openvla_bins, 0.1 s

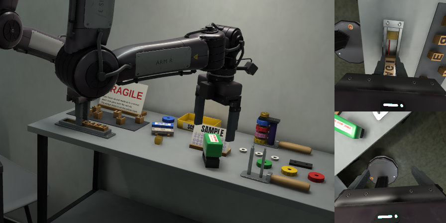R 111 39 1096, -9 95 30, 55 30 -78, 110. L -275 28 1486, -9 95 31, 44 -24 87, 25. Base. Camera 1329, 9 -95 -30

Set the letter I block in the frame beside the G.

128 128 128 128 128 128 255 128 128 128 128 128 128 80 128 128 128
